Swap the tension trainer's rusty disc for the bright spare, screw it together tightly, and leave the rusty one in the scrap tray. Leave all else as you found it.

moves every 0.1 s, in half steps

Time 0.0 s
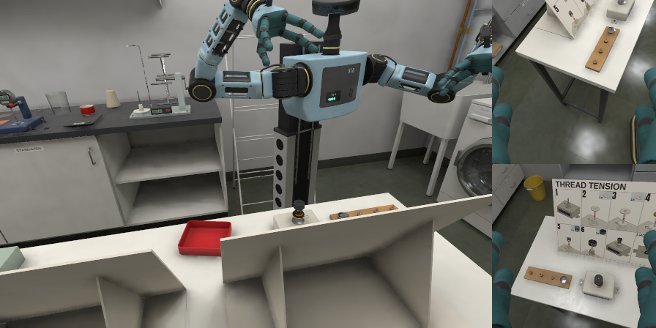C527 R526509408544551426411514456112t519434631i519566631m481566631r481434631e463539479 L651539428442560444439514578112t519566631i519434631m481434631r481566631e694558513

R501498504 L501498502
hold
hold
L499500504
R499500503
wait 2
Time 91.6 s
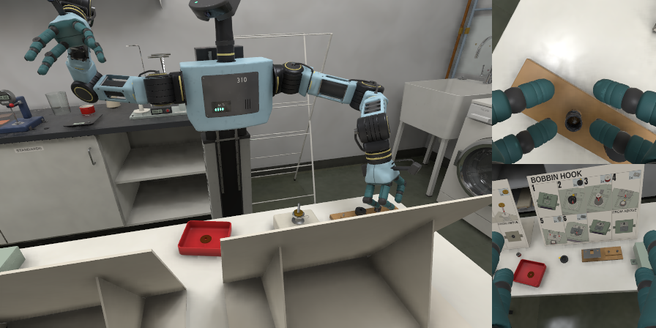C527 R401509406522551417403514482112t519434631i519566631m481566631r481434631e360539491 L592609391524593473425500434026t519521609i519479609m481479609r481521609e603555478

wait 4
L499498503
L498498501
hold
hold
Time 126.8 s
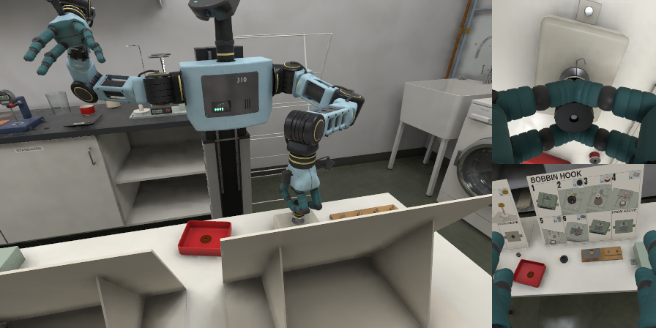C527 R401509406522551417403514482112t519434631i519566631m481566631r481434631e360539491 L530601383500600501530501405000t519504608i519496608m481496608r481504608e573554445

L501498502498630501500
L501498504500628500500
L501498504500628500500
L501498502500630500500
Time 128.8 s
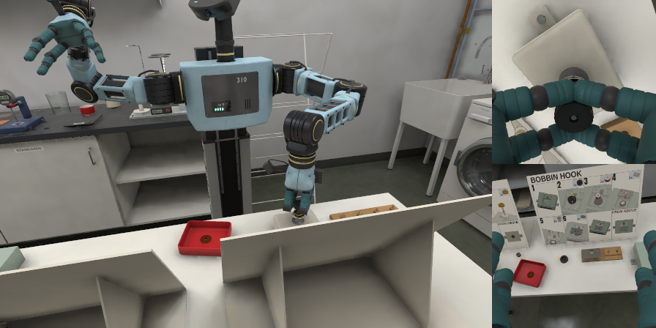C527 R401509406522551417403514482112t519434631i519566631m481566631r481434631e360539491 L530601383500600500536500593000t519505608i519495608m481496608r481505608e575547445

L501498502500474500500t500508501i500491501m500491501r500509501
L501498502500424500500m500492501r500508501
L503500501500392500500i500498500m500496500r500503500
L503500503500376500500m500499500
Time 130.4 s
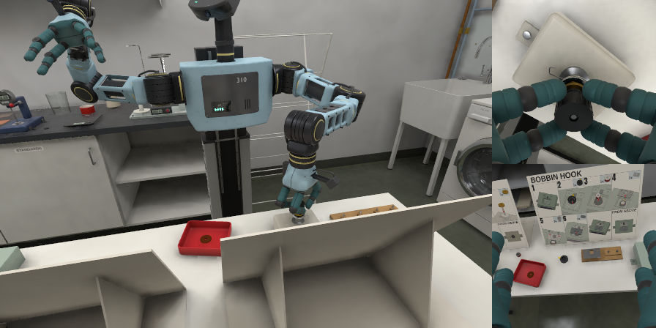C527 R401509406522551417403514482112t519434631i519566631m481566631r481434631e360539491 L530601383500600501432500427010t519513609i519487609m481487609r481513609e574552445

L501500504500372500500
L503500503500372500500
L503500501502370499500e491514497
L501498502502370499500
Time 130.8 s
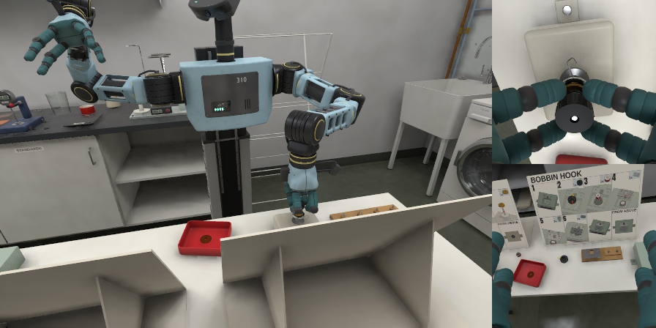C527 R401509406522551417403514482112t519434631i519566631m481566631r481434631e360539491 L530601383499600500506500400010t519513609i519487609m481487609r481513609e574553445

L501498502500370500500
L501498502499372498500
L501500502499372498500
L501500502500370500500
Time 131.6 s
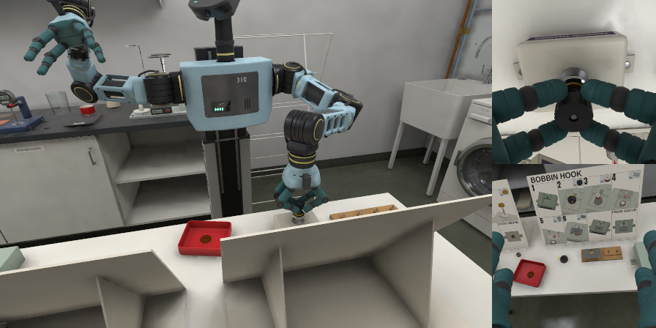C527 R401509406522551417403514482112t519434631i519566631m481566631r481434631e360539491 L530601383500600500598500520006t519511609i519489609m481489609r481511609e572557446

L501500502500418500500t500495500i500505500m500505500r500495500
L501498502500452500500t500495500i500505500m500505500r500495500
L501498504500478500500t500497500i500503500m500503500r500497500
Lt500498499i500503498m500503498r500497498
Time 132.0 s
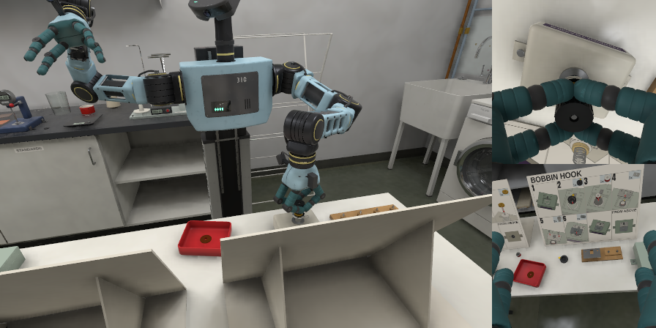C527 R401509406522551417403514482112t519434631i519566631m481566631r481434631e360539491 L530601383500600500588500547000t519507609i519493609m481493610r481507610e572558446

Lt500497497i500506496m500506496r500494496
Li500505496r500495496
L501498502500504500500t500496497i500506496m500507495r500494495
L501498502500524500500t500493495i500510492m500511491r500489491
L501498502498550501500t500490492i500515487m500515486r500485486
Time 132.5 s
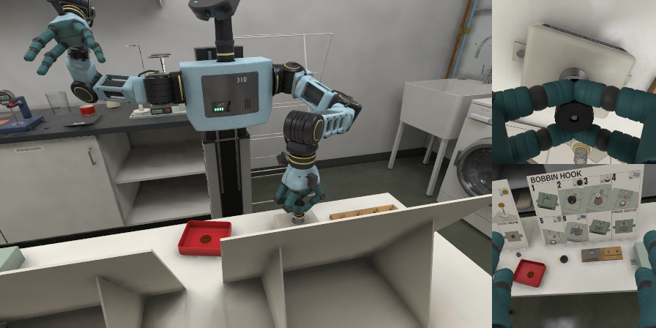C527 R401509406522551417403514482112t519434631i519566631m481566631r481434631e360539491 L530601383500600501590499544000t519505607i519496607m481496607r481504607e572558445

L501498504498580501500t500490492i500515487m500514487r500486487
L501496504500602500500m500514487r500486488
L501496504500616500500t500490491i500515486m500516485r500484486
L501498504501620502500t500488489i500517483m500518482r500483483
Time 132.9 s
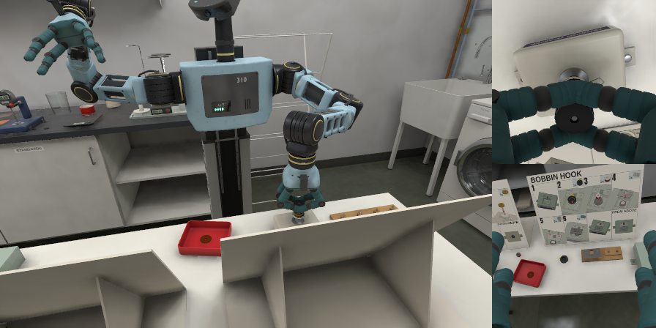C527 R401509406522551417403514482112t519434631i519566631m481566631r481434631e360539491 L530602383500600500599500487000t519504607i519498607m481497607r481503607e573557445

L501498504501622502500i500517482m500519480r500482481
L503498501500622500500
L501498502500622500500
L501498502500622500500
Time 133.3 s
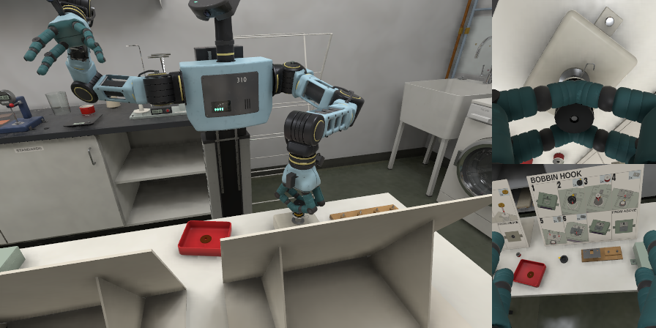C527 R401509406522551417403514482112t519434631i519566631m481566631r481434631e360539491 L530602383500600501570501429000t519504607i519497607m481497608r481503607e573555445

L501498502500622500500
L501498502500622500500i500517483m500518481r500482482
L501498502498622501500i500517482m500518480r500482481
L501498502500622500500r500482482
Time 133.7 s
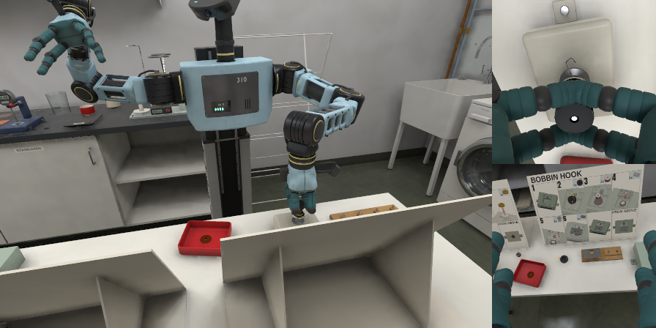C527 R401509406522551417403514482112t519434631i519566631m481566631r481434631e360539491 L530602383500600501502501400000t519504607i519498607m481497608r481503607e573553445

L501498502501622502500
L501498502500622500500m500518481
L501498502500622500500i500517483
L501498502500622500500i500517482
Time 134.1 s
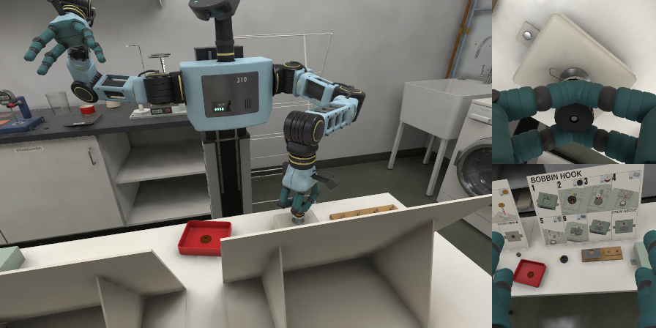C527 R401509406522551417403514482112t519434631i519566631m481566631r481434631e360539491 L530602383500600501432501427000t519504607i519497607m481497608r481503607e574551445

L501498502501622502500i500517483
L501498502501620502500
L501498502498608501500
L501498502498594501500t500488490i500516484m500517482r500483483
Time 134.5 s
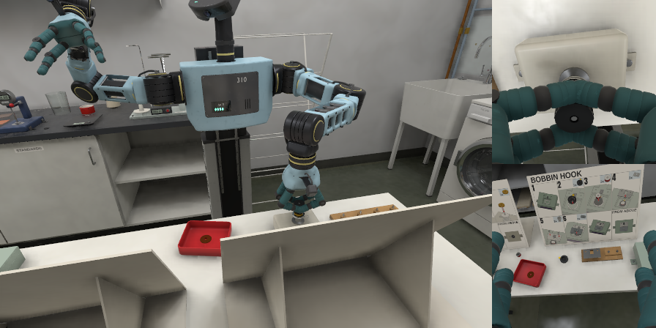C527 R401509406522551417403514482112t519434631i519566631m481566631r481434631e360539491 L530602383500600501400500501000t519504607i519497607m481497608r481503607e574550445

L501498502500584500500
L501498504500580500500t500489490i500516485m500517483r500484484
L501498504500580500500
L501498502500580500500t500491492i500514488m500515486r500486487
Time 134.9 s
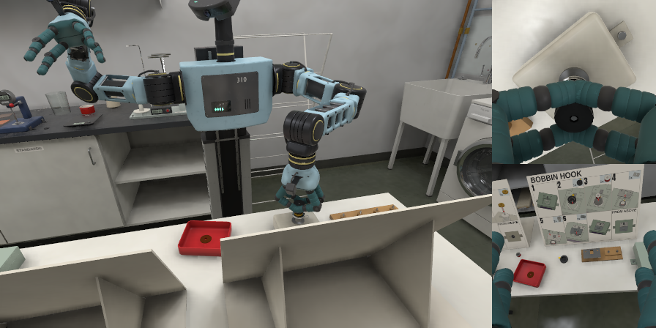C527 R401509406522551417403514482112t519434631i519566631m481566631r481434631e360539491 L530602383501600500414500550000t519503608i519497607m481497608r481503607e574549445

L501498502500580500500t500492494i500512491m500512489r500488490
L501498504500580500500t500492494i500512491
L501500504500580500500t500493494i500511491m500511490r500488491
L501500502500580500500t500493494i500511491m500511490r500489491
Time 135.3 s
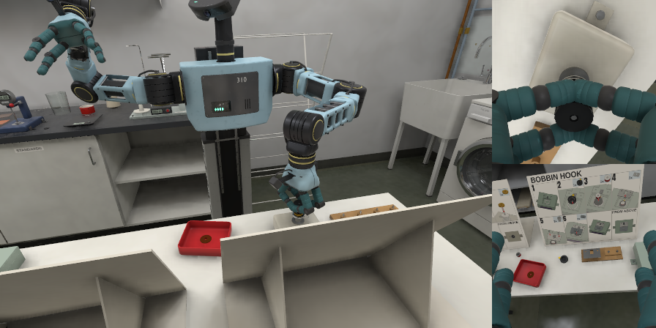C527 R401509406522551417403514482112t519434631i519566631m481566631r481434631e360539491 L530601383501600500448500586000t519504608i519496608m481497609r481504608e574548445

L501500502501580502500t500492493i500512490m500512489r500487490
L501500502501580502500t500488489i500518482m500518482r500481482
L501500502500582500500t500489490i500517484m500515484r500483484
L501500502500582500500i500518483m500516484
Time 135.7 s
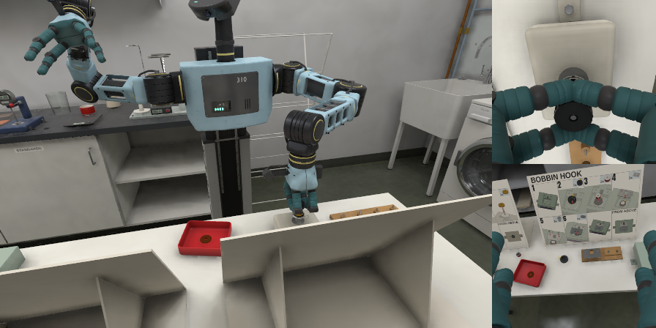C527 R401509406522551417403514482112t519434631i519566631m481566631r481434631e360539491 L530601383500600500489500599000t519504608i519495609m481497609r481505609e574548445

L501500502500582500500
L501500502500576500500r500482483
L501500502500552500500m500516483r500481482
L500498500500526500500t500493494i500514488m500513487r500484486
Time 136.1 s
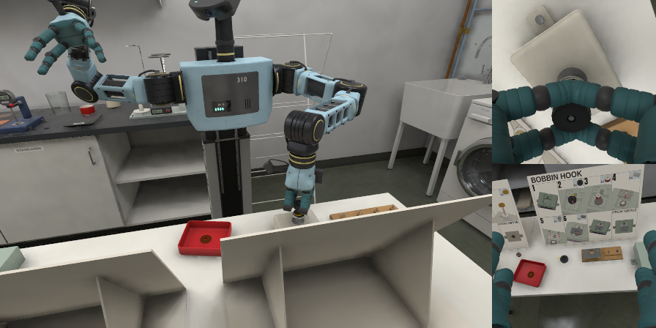C527 R401508406522551417403514482112t519434631i519566631m481566631r481434631e360539491 L530602383500600500540500592000t519502607i519496608m481497609r481506609e575547445

Lt500488488i500520479m500519478r500478476
L501500502500496500500t500492494i500514488m500514487r500483486
Lt500492493i500515487m500515486r500483485
hold
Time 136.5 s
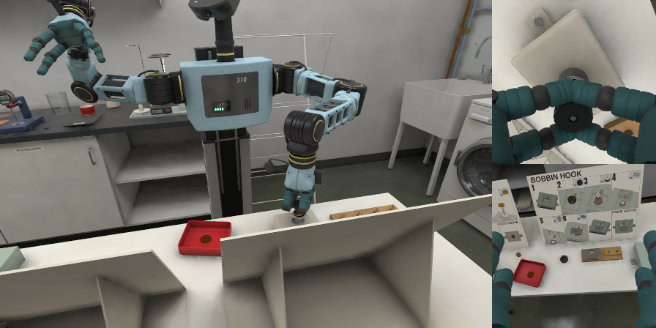C527 R401509406522551417403514482112t519434631i519566631m481566631r481434631e360539491 L530602383500600500541500591000t519503608i519496608m481497609r481506609e575547445

Lt500492493i500514488m500514487r500484486
Li500514487r500483485
Lt500493494i500513488m500513488r500485487
Lt500500497i500505494m500505494r500493493
Lt500508500i500494499m500494498r500504498
Lt500512502i500488501m500489500r500509500
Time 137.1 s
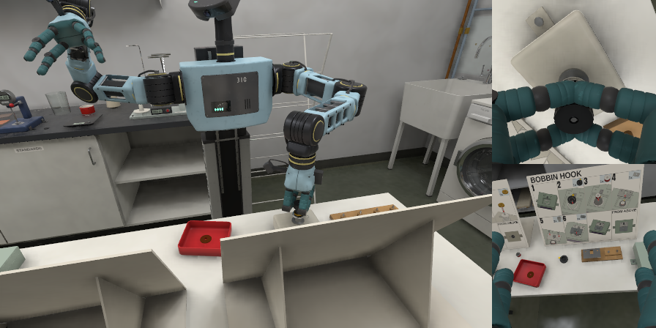C527 R401509406522551417403514482112t519434631i519566631m481566631r481434631e360539491 L530602383500600500540500591000t519505606i519496607m481495608r481507609e575548445

Lt500512503i500487502
Li500490502m500492501
Lt500502501i500496501m500497501r500503500
Li500500501
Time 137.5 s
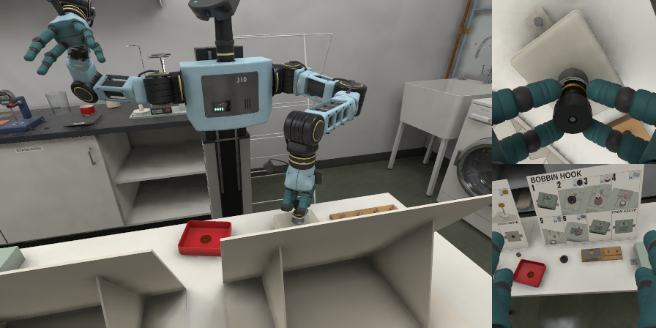C527 R401509406522551417403514482112t519434631i519566631m481566631r481434631e360539491 L530602383500600500540500591016t519516609i519484609m481485609r481515609e575548445

L501492502t500509501i500491501m500490501r500511501
L501478504t500512503i500488503m500487503r500513503
L501462504
L502446508m500494502
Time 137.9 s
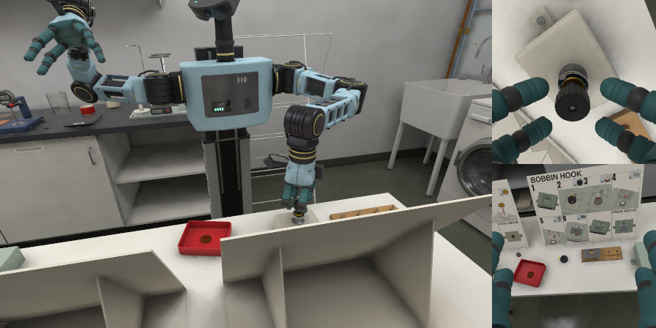C527 R401509406522551417403514482112t519434631i519566631m481566631r481434631e360539491 L530597383500600500540500591037t519527612i519474612m481474612r481526612e575546445

L502440514496494501500
L503444522490486503500
L504450530483476506500
L505452536479470507500
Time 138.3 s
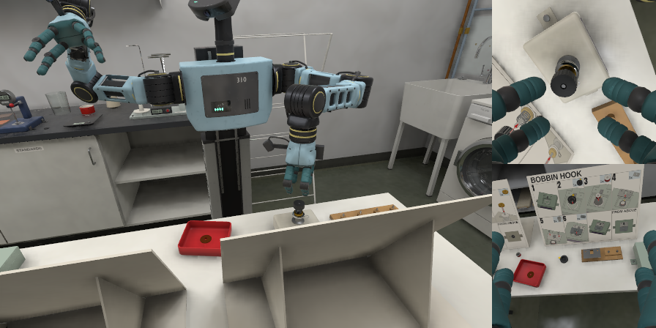C527 R401509406522551417403514482112t519434631i519566631m481566631r481434631e360539491 L530589386499600494534506594039t519528612i519472612m481473612r481528612e580543448

L505452542477466507500
L506454544478466509500
L506454544478468509500
L505456541480470509500
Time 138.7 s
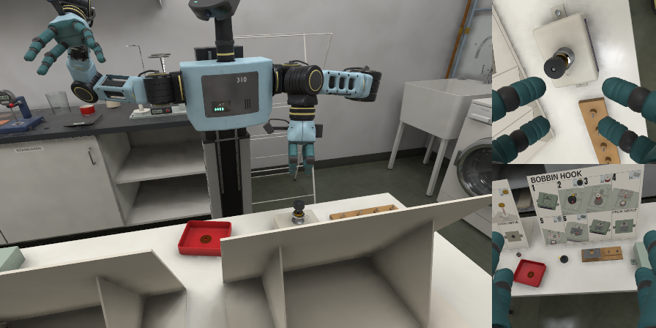C527 R401509406522551417403514482112t519434631i519566631m481566631r481434631e360539491 L531580393497598479513522597039t519528612i519472612m481473612r481528612e589541455

L504462537483474506500
L503472528487478504500
L502482518492486502500
hold
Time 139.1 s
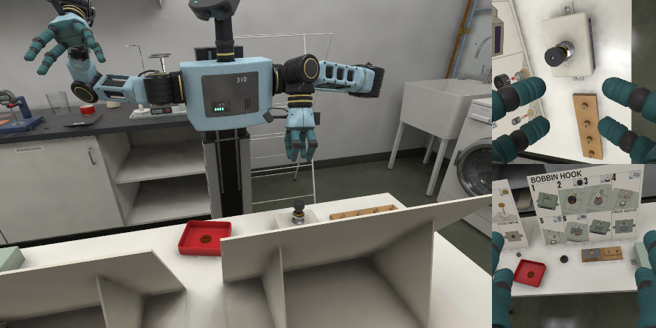C527 R401509406522551417403514482112t519434631i519566631m481566631r481434631e360539491 L531575398497595469498531595039t519528612i519472612m481473612r481528612e593539459

L501496504
hold
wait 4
L503500503
hold
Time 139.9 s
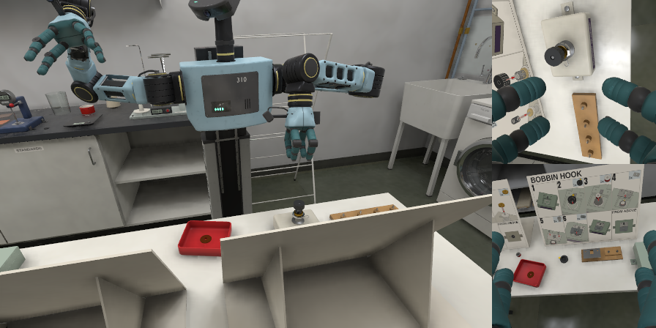C527 R401509406522551417403514482112t519434631i519566631m481566631r481434631e360539491 L531574398497595469498531595039t519528612i519472612m481473612r481528612e593539459

hold
hold
hold
hold
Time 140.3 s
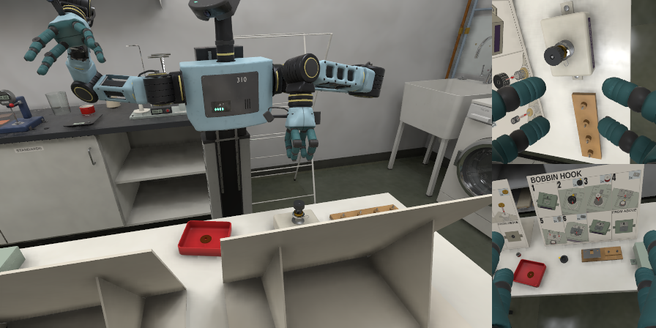C527 R401509406522551417403514482112t519434631i519566631m481566631r481434631e360539491 L532574398497595469498531595039t519528612i519472612m481473612r481528612e593539459

hold
hold
hold
hold
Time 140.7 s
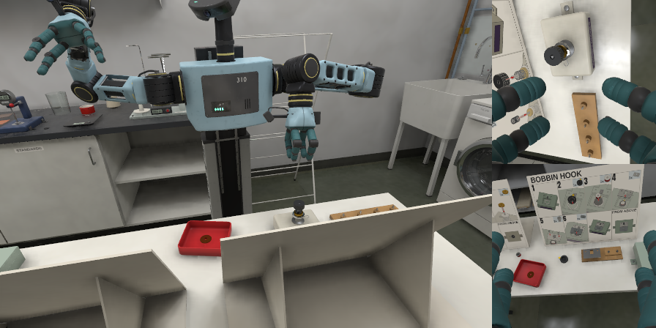C527 R401509406522551417403514482112t519434631i519566631m481566631r481434631e360539491 L532574398497595469498531595039t519528612i519472612m481473612r481528612e593539459

done
